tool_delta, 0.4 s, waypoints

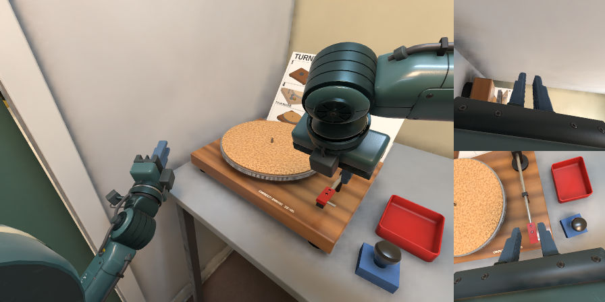R 189 241 299, 37 84 39, 72 0 -69, 30. L -158 297 457, 6 -21 98, -7 -98 -20, 14. Base. Head 26 34. Camera 412, 0 55 83, 100 0 0

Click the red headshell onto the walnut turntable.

R508499456500500500500 L500500500 B500500500
